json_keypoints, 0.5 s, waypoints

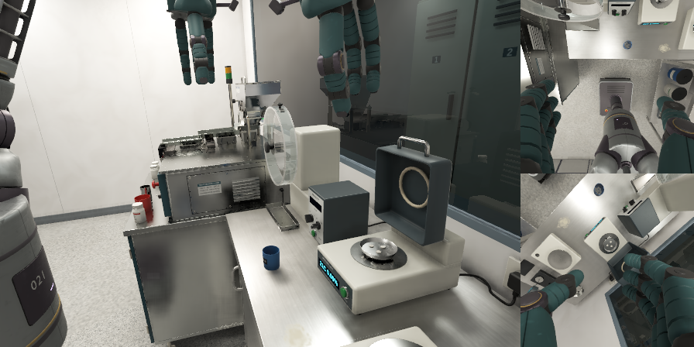R 903 -212 515, 24 13 -96, 63 73 26, 81, tips 0 -64 232, 37 46 235, 0 46 235, -37 46 235. L 639 135 567, 0 0 -100, 0 -100 0, 202, tips 0 120 232, 37 -117 234, 0 -117 234, -37 -117 234. Camera 601 -747 543, 20 93 -30, 97 -23 -6
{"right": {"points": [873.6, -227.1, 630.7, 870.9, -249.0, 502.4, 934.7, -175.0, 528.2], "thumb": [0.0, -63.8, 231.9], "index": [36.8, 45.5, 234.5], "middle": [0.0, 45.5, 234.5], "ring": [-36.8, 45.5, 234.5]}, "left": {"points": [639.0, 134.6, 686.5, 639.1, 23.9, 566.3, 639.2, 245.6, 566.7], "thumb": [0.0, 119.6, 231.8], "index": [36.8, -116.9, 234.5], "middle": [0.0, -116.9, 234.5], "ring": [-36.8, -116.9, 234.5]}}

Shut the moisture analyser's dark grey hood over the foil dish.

{"right": {"points": [956.5, -186.6, 592.5, 977.8, -189.5, 469.6, 1032.4, -158.2, 497.6], "thumb": [0.0, -41.9, 232.0], "index": [36.9, 33.4, 234.5], "middle": [0.0, 33.4, 234.5], "ring": [-36.9, 33.4, 234.5]}, "left": {"points": [639.2, 134.8, 686.6, 639.1, 24.1, 566.5, 639.1, 245.8, 566.7]}}
